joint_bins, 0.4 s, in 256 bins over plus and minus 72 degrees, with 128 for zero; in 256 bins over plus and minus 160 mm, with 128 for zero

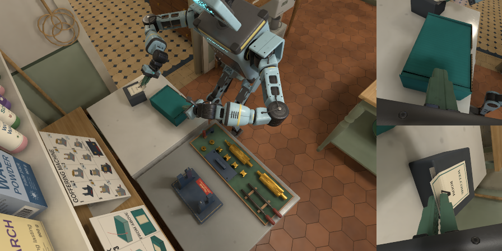R joints 111 47 -90 118 -142 82 -4, 587 -220 91, 71 -13 -69, 68 -13 72, 5. L joints 103 56 -75 105 -61 50 -45, 526 135 138, 14 -82 -56, -99 -16 -1, 0. Torso joints 396. Base. Camera 877 752 1108, -26 -45 -85, -78 62 -9

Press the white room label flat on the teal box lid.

132 128 131 127 133 130 124 0 128 128 128 129 128 128 128 0 128 128 128 128
